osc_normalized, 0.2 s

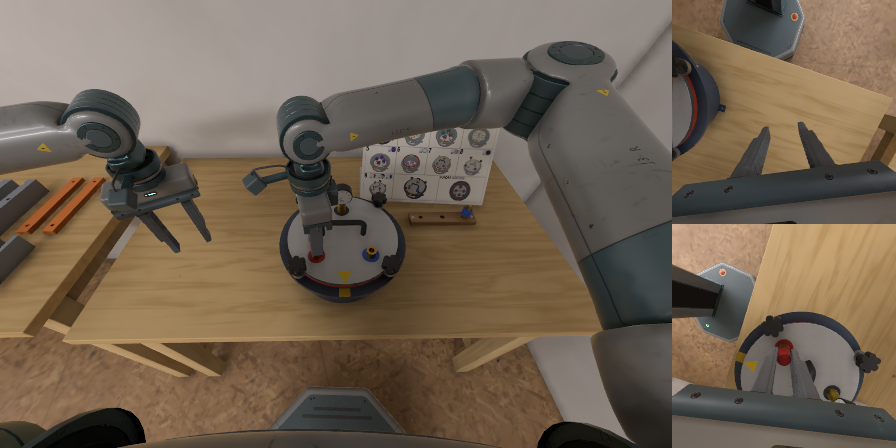R 444 55 176, 0 0 -100, 97 26 0, 23. L 444 322 182, 0 -1 -100, -48 88 0, 52. Base. Camera 133 5 605, 65 1 -76, 2 -100 0

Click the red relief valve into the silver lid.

[0.000, 0.002, 0.000, 0.000, 0.000, 0.000, 0.99, 0.000, 0.000, 0.000, 0.000, 0.000, 0.000, 0.19, 0.000, 0.000, 0.000]
